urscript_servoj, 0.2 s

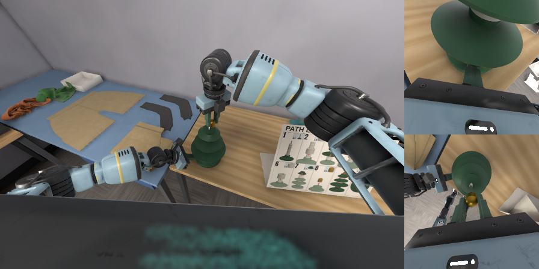R joints 96 11 -80 79 -96 99 32, 487 -15 1071, 1 0 -100, 58 -82 0, 27. L joints 54 38 -80 91 -109 18 -20, 474 55 829, 39 -73 -56, -88 -47 0, 0. Torso joints 509. Base. Head 3 49. Camera 101 4 1432, 66 3 -75, 5 -100 0
servoj([1.6741, 0.1873, -1.3910, 1.3819, -1.6698, 1.7199, 0.5654]) # right
rq_move(193) # right
servoj([0.9405, 0.6584, -1.3908, 1.5893, -1.9023, 0.3101, -0.3542]) # left
rq_move(255) # left
set_torso([0.509])
set_base([0.000, 0.000, 0.0000])
set_head([0.0513, 0.8496])

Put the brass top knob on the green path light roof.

servoj([1.6756, 0.1736, -1.3935, 1.3525, -1.6744, 1.7153, 0.5497]) # right
rq_move(207) # right
servoj([0.9410, 0.6491, -1.3952, 1.5734, -1.9040, 0.3173, -0.3551]) # left
